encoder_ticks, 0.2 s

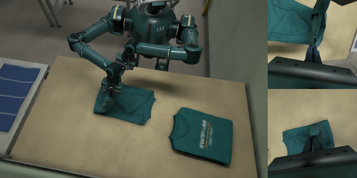R joints 100 33 -90 94 -97 93 66, 527 -144 1013, 25 -10 -96, -9 -99 8, 5. L joints 113 4 -95 104 -83 68 98, 361 -125 1026, 21 -28 -94, -8 -96 26, 3. Torso joints 361. Base. Camera 939 66 1934, -47 -9 -88, -20 98 1
3185,2418,1029,3122,947,3108,2795,5,3334,2093,968,3229,1099,2818,3164,3,361,0,0,2048

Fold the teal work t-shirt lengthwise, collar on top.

3167,2380,1009,3118,914,3098,2824,7,3315,2130,942,3277,1061,2791,3180,0,361,0,0,2048
